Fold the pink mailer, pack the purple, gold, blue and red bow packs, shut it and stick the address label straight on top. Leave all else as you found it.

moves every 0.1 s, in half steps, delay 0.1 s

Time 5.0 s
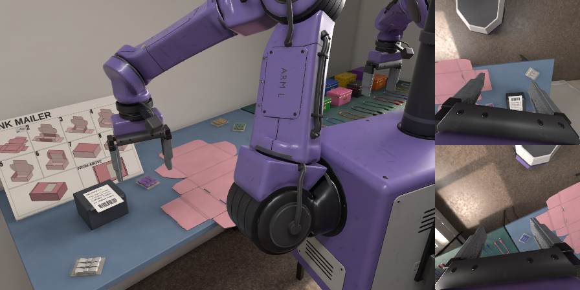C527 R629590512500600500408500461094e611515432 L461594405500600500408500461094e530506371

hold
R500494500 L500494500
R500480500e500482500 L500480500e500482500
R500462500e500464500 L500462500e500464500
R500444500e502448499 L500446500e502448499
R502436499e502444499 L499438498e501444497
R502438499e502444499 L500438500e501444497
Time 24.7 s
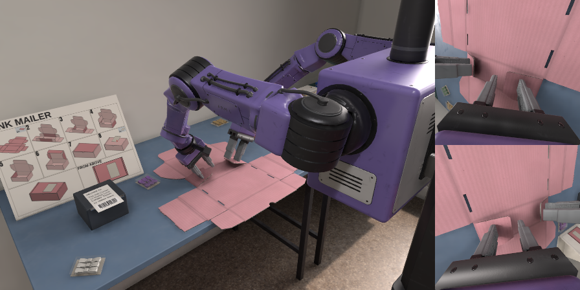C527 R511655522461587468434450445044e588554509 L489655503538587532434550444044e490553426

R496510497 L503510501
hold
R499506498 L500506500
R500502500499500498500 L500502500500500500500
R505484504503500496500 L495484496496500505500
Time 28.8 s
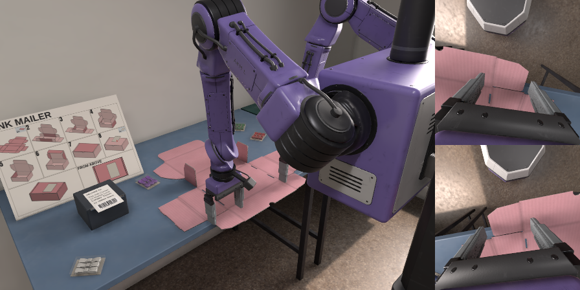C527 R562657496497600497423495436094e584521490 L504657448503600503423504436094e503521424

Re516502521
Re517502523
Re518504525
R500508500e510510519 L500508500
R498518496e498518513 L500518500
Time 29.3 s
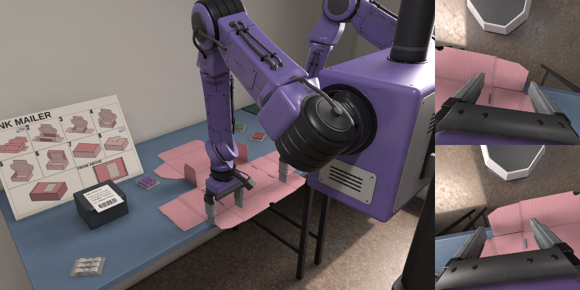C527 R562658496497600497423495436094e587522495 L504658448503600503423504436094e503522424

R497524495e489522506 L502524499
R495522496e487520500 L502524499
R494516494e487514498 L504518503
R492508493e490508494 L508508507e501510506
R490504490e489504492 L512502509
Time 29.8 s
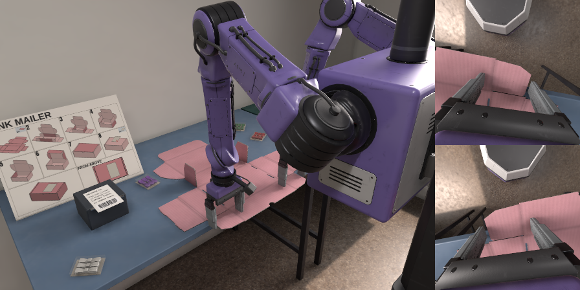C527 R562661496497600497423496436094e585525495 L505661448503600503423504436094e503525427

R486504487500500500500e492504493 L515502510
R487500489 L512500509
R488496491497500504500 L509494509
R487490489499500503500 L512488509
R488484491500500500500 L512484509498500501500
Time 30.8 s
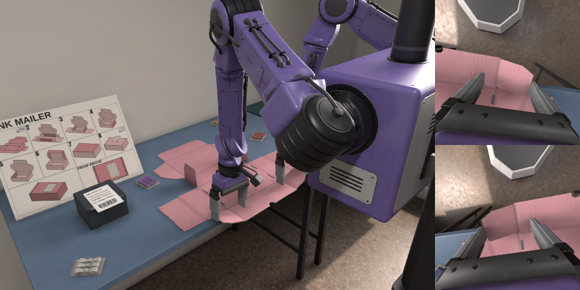C527 R560656494507600505423508437094e581521486 L507656450494600495423492436094e514520429

R472478478509500491500e486490466 L526478522491500509500e538488507
R490478494495500507500 L507478510504500495500e479482477
R518478520475498529500 L476478486525502471500e385476421
R545486542459498547500 L449484464540502451500e308488363
R560496552456500553500 L437496450544502447500e280520319
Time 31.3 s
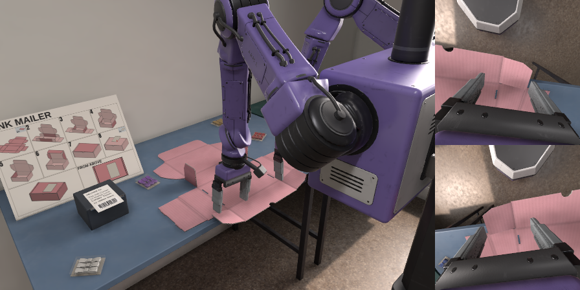C527 R561650495499600499423499436094e590517494 L505650449501600501423501436094e504516421

R559512541459500550472e722562667 L448512451541500450472e297564300
R542526527463500545500 L468528462537500455500e335600307
R524534514469500539462 L482534480532500462462e379616331
R511536508476502531500 L491536491525500471500
R507532508484502520500 L491530496518498479500
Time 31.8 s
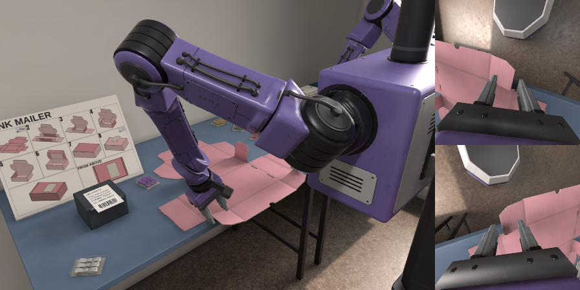C527 R568655501469591473430459441044e631535520 L498655442532591526429541442044e471534384

R505520504491502512500 L494520497
hold
hold
hold
hold
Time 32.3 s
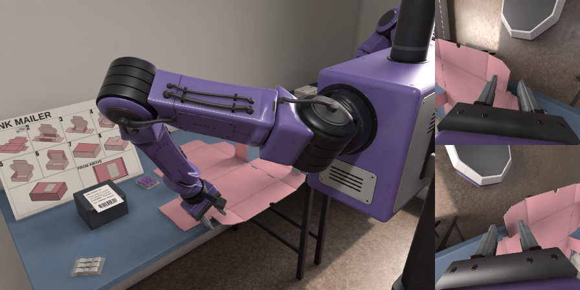C527 R569658502464588470432453444044e639542522 L497658442536588530432547444044e468541377

R485498490496500505500 L516498512506500494500
R473494480491500512500 L528494523509500488500
R464482472489500513500 L540482533511500487500
R461466469491500512500 L542466536509500488500
R456450465 L545450537
R450442459 L549442540
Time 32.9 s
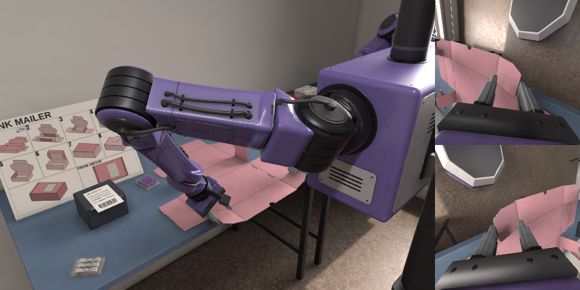C527 R563654497458584465435445447044e640544523 L504654447542584535436555446044e468543376

R442450452502500499500 L556450545498500501500
R438468449504500495500 L562468551496500505500
R438496447505500493500 L565496553493500508500
R438520449505500493500 L562520553493500508500
R448538458504500495500 L552538542
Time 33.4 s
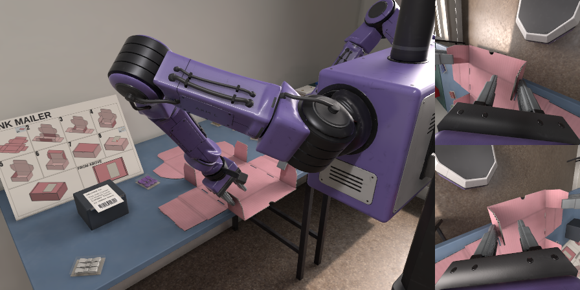C527 R551647487460585467434448445044e620534519 L516647457540586533434552445044e475533396

R460546467 L540546533
R476542477 L527542520
R486530487500500500500 L515530510
R493518492 L507518505
R495512496 L505512504
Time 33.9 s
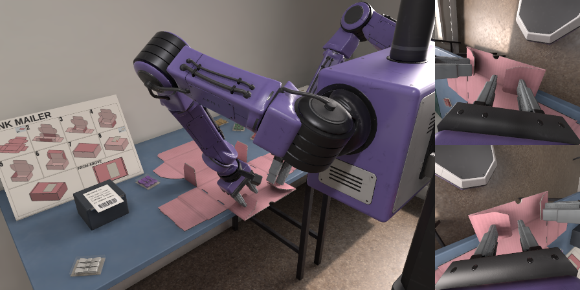C527 R544655481462587468433450445044e608537516 L522655463538587532434550444044e478537406

R498508496 L504510503
R499508498 L501508502
hold
R500502500 L500502500500500500500
R505484504502500495500 L495484496497500504500
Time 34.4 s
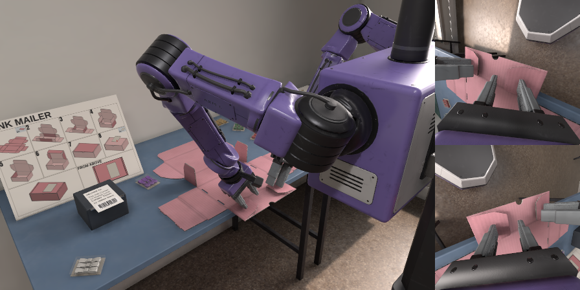C527 R544656481461587469433450444044e607538516 L523656463538587532433550444044e478538407

R512464509508500489500 L488462491491500509500
R528446523516500480500 L472444477484500520500
R547438536523500472500 L455438463477500528500
R556438545528500467500 L445438452472500533500
R558438548529500466500e487402421 L442438452471500534500e588400507
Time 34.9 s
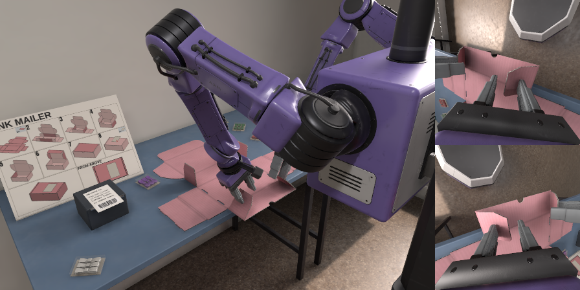C527 R549648485472593477428464440044e603521506 L518648459528593523428536441044e489520410

R544434540522500472500e507420437 L453434464478500526500e569418490
R531434536515500481500e529440462 L458434477484500517500e542436468
R526448561509500488500 L433448486491500512500e504466457
R529470600509500491500 L397470490491500509500e471494454
R532494635507500492500 L362494493491500509500e451520460
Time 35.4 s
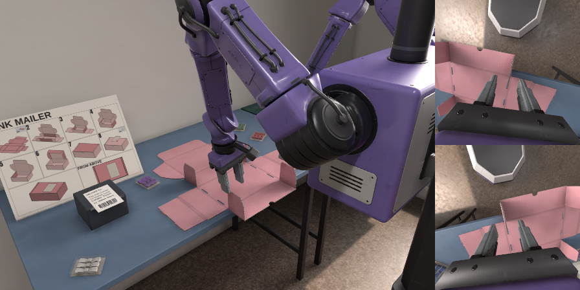C527 R557635495487599490424483437044e609509500 L506635453513599511424517437044e496508404

R531516647506500490540 L350516497491500509540e445538473
R526550636506500490540 L361550500491500509540e449558502
R520580617508500489538 L382578505491500509538
R512600589509500491500 L411600507493500508500
R501604565508500493500 L435604510495500507500
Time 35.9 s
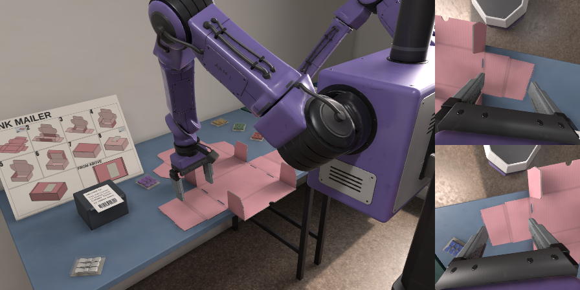C527 R563643523494600494423491436094e611522511 L479643452507600505423509436094e485521404

R498584542 L459586508497500506500
R497560524505500497500 L476560506498500505500
R499532512 L488530504
L496512502
R500504500
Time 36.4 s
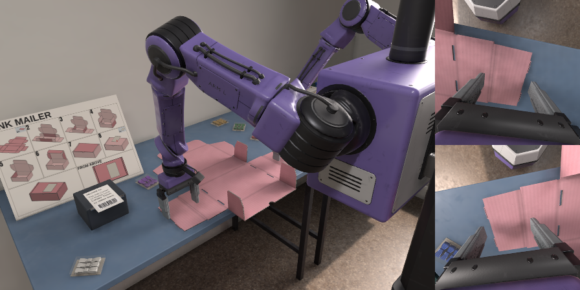C527 R562657530497600497423496436094e605532513 L471657454504600502423505436094e483531410

hold
hold
R496512505 L499512503
R494522506500498500500 L500522504500498500500
R493526504 L501526506
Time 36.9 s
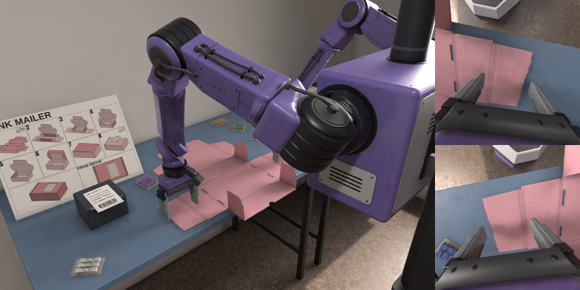C527 R562658531497600498423496436094e605533514 L471658454503600503423504436094e483532411

R494522501 L503522505
R492512498 L507512508
R489506492 L511506508
R486502487 L515502510
R486502487498500501500 L513500511
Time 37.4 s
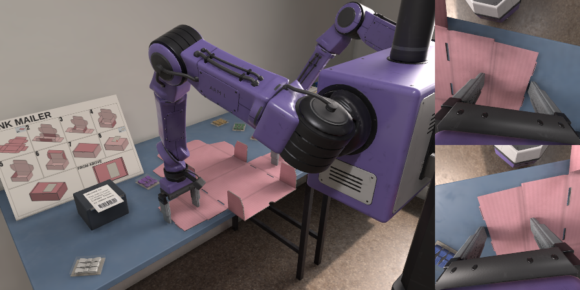C527 R561661531497600498424497436094e602535513 L472661456503600503424504435094e484534414

R488498491 L509496509
R492492493 L508492507500500500500
R491486491502500499500 L509484509497500504500
R491480491506500494500 L511480508495500507500
R488476491509500491500 L512476509492500511500
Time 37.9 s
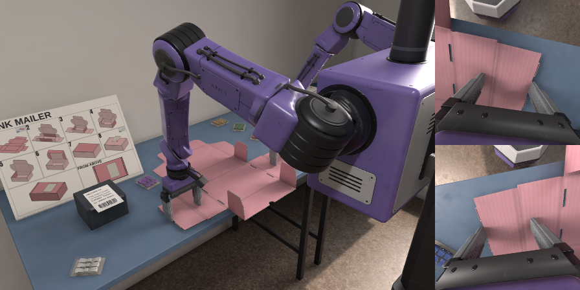C527 R560660530499600499424499436094e600533511 L473660456501600501424501435094e487532416

R484474488509500488500 L513476511491500512500
R483474486511500487500 L514474513489500513500
R481474485512500484500 L517474516488500516500
R479474482514500483500e452484453 L521474518486500517500
R475476479516500483500 L525476521487502518500e562488539
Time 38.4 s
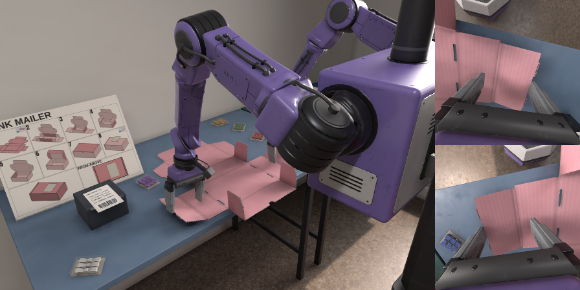C527 R558655529511599509424514436094e590528502 L474655457489599491425486436094e499527425

R472478477516500483500 L527478524485502519500
R473480480511498487500 L523482522489502513500
R499482503489498513500e532480517 L497482499509500488500e475480470
R535480531465500541500e621470585 L462480471535500459500e388470394
R552496542447500562500e688496635 L449494455553500438500e327494334
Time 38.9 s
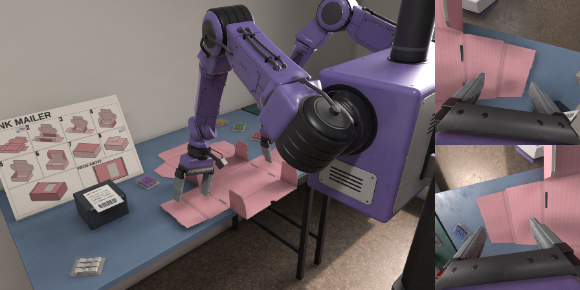C527 R555650526517598514426522437094e589525499 L477650460483598485425478437094e501524424

R549516537440500573500e720550643 L455518458561500428500e313548305
R534532525442500570500 L469534471561500431500e338596308
R518534517448502564500 L481536485554500437500e378622329
R508524511466502546500 L487524493538498457500e427598378
R507512508480502527500 L493510495522498477500e465560430
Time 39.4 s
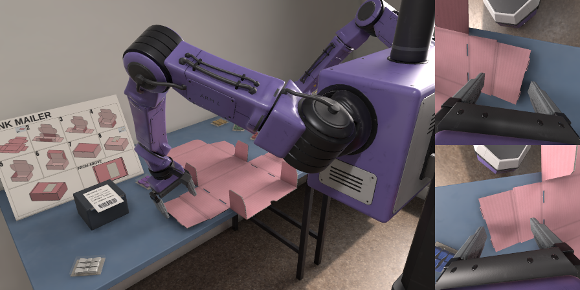C527 R562654532471592474430461440094e629541522 L470654454530592524429539441094e470540389

Le488522474
hold
hold
hold
R496508502510500490500 L512508509491500509500
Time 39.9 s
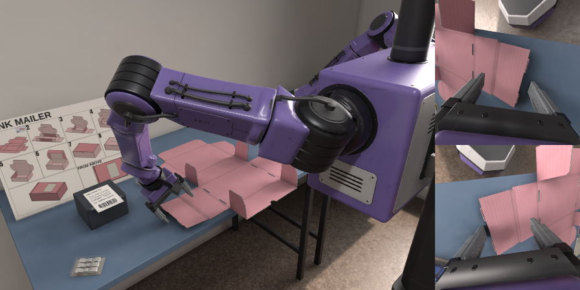C527 R563655533464588469433453443094e633544523 L469655453536588530432547443094e469542386

R494514501517498482500 L522516515484498520500
R490516499518498479500 L527516520482498521500
R488512495514500483500 L520512516486498517500
R489504492506500494500 L514504513497500506500
R488498491497500504500 L512498509503500496500
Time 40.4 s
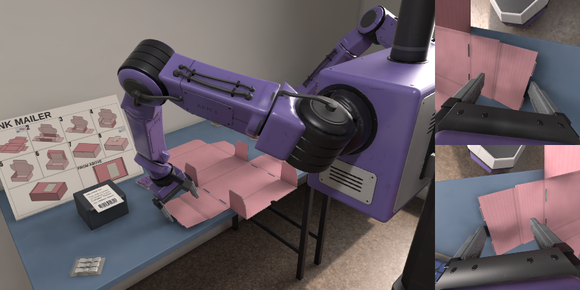C527 R562657533474594478428466439094e621539521 L473657456526594522429534439094e474537398

R492484493484500517500 L507482505516500483500
R494470494476500527500 L507468505523500472500
R487458489474500532500 L515458510527500470500
R476452481480500527500 L524454519521500475500
R466448471490500515500 L533448528511500487500
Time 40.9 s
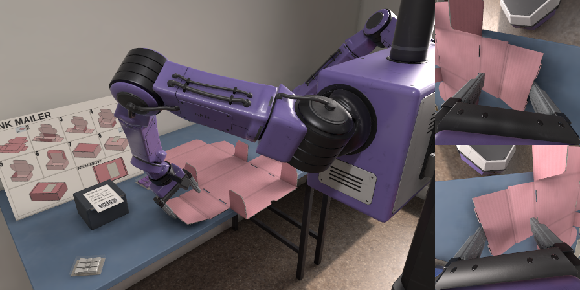C527 R560652531462587467434450444094e633544523 L475652458538587533434550443094e469541386

R456440465498500501486 L542442536502500499486
R453436459503500494500 L547436541495500507500
R450434459508500489470 L550436541491500509473
R453438459509500491500 L547438541493500508500
R453444459505500493482 L547442541494500506482
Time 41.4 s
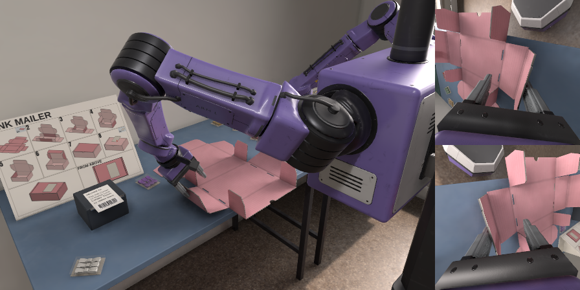C527 R551639523462587468434450444062e627532519 L484640465537587532434549443062e475530391

R451454456504500495500 L550452541496500505500
R445466452503500496500 L555464548496500505500
R433478443504500495500 L567478557496500505500
R424490434505500493500 L576490566495500507500
R420504432507500492500 L580506568493500508500
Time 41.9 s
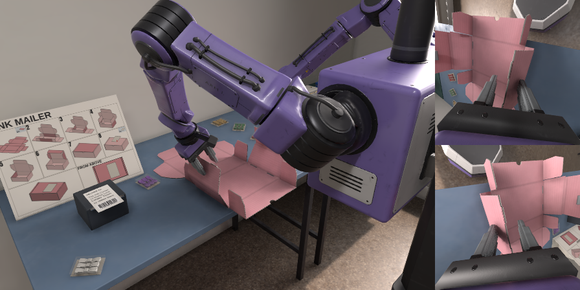C527 R539631513466590471432455442044e615524513 L495631475534590529432544441044e484521402

R426516438507500492500 L573516563493500508500
R449516455 L551516545
R475508479503500496500 L526508522497500504500
R517484514504500495500 L483484486497500506500
R551460543509500491500 L449460457492500511500
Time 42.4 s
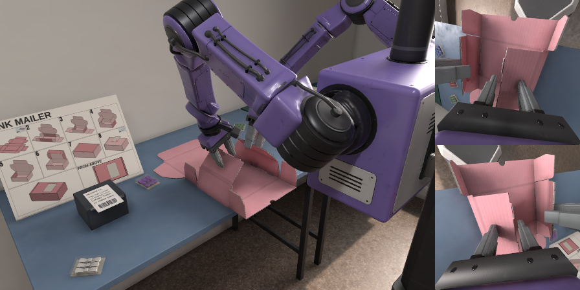C527 R528633504471592475430461440044e603522507 L506633485529592525430539440044e492520414

R574444562515500485500e546444484 L426444435486500517500
R583438565519496481500 L424438427482500521486
R579440546527478488500 L448438417486500524500
R570446521533462498500 L476442413490500524500e545426444
R549464503524464503500 L495458432e516452441
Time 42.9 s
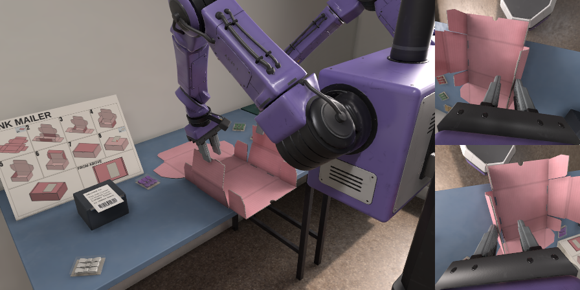C527 R542622515480597486431476432044e613510502 L494622472517597517426524437030e498506404

R526480497515478503500 Le479490448
Le451520456
Le439536458
Le433544456
Le431552456
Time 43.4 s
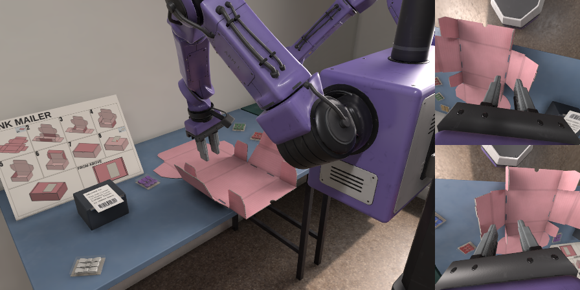C527 R547619515480598492441481422044e615507500 L494618465512598515425519437030e490508393

Le432560455
Re509506509 Le443556462
Re526520527
R500500500e542534543
Re554546553
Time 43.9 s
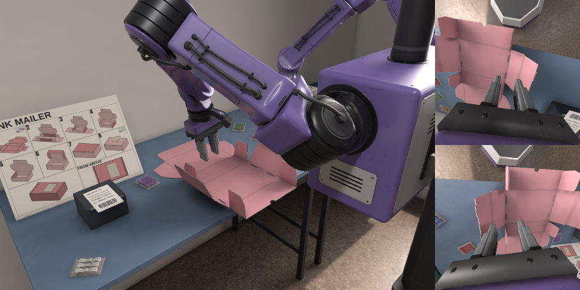C527 R547619514480598492441482422044e619509503 L494618465512598515425519436030e480518387

Re555556556
Re555564556
R500500500500500500500e554572555
R498500496503496501506e551574548 L504502495499500503500
R499502478514476506500e536548528 L538512477498500508500e518478508
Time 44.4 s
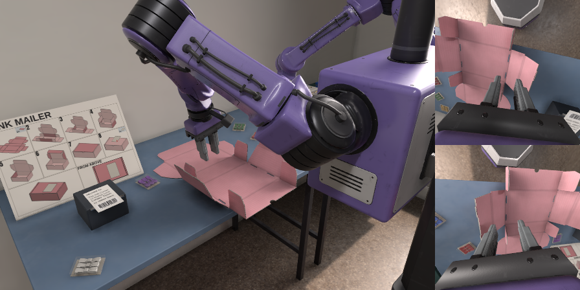C527 R547618514480598492441481421044e630522515 L494618465512598515425519436030e480517387

R498506454529452512500e514514509 L576524455498498517500e545452524
R490512426540434515500e485486492 L601540439498498522500
R480520408545426517500e457476484 L603554433497498524500
R474526401545424517500e437476480 L575572446496498522500
R471532400545424517500e428482480 L544586463497498520500
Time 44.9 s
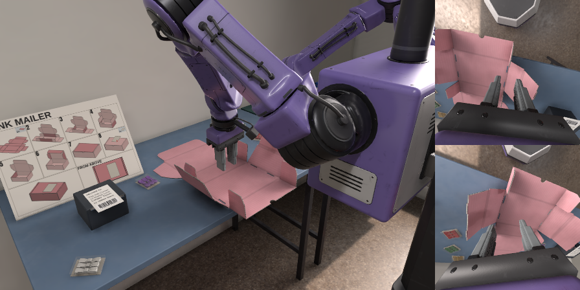C527 R545621502473596506476499403050e627522514 L510625455498599514424508435030e495506399

R471536404544424515500e423498484 L519576481499500514500
R477542406544424515500 L508556489499500510500
R483550409543424517500 L503530494
R489558413543426517500
R495562423541430517500e438580515
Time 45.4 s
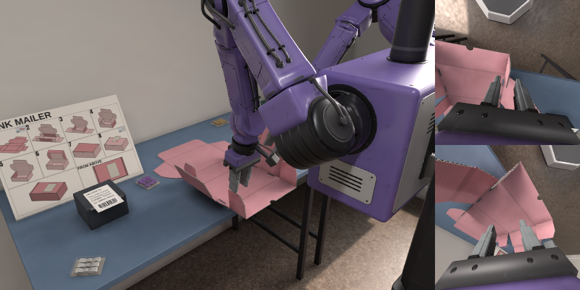C527 R540630483456588517528531409050e610525512 L514638451489599512424500435030e509506414

R497558436535438515500e449582516
R499546453526454511500
R501532468518468508500
R502518483
R501508493505492502500
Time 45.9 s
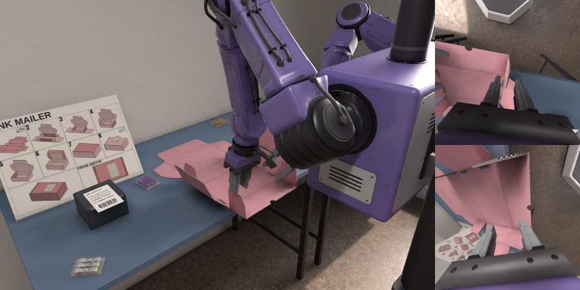C527 R540640471442580516554552434050e602537514 L514638451489599512424500435030e509506414

hold
hold
hold
R498500501 L499512503504500503500
L498526501506500506500e559508541
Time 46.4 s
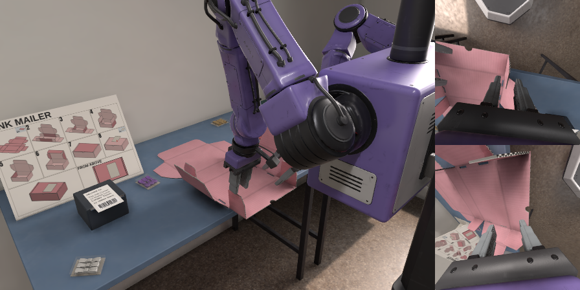C527 R540640471442580516555553436050e602538514 L514638451489599512424500435030e510506415

R498500501 L496544502510500510500e538526550
L497554504513500511500e477550537
R498500501 L498560508516500512500
L498560513518500513500
L496558514518500513500
